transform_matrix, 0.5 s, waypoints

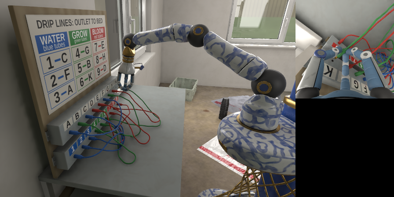R 577 -391 166, 14 -5 -99, 15 99 -3, 7, tips 0 -16 146, 7 8 145, -5 6 143. Base. Camera 632 582 529, -17 -90 -40, -98 18 0
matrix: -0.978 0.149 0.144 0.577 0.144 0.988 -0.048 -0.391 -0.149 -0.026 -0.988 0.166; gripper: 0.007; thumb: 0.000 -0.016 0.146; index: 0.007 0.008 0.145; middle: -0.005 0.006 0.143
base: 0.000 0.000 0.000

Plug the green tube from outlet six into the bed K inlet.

matrix: -0.984 0.120 0.131 0.590 0.115 0.992 -0.047 -0.395 -0.135 -0.031 -0.990 0.169; gripper: 0.000; thumb: 0.000 0.000 0.138; index: -0.009 -0.005 0.133; middle: 0.006 -0.004 0.134
